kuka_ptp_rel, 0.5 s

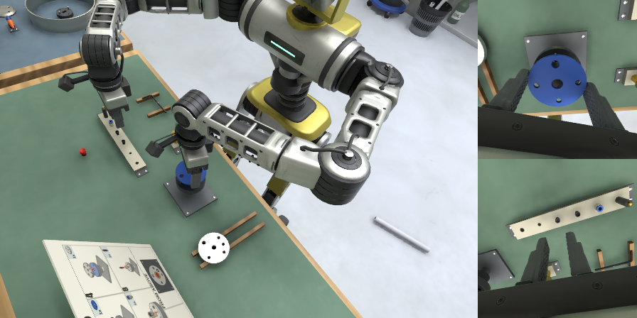R joints 80 51 -76 102 -95 97 -114, 449 -234 122, 0 0 -100, -27 -96 0, 24. L joints 94 16 -95 96 -87 85 -129, 412 7 114, 0 0 -100, -48 -88 0, 74. Torso joints 432. Base. Camera 699 308 756, -50 -31 -81, -67 73 14

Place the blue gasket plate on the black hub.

L: PTP_REL {A1 -1.87, A2 -0.40, A3 -1.36, A4 -0.64, A5 -1.93, A6 -1.67, A7 -0.12}
L: GRIP(64.1)
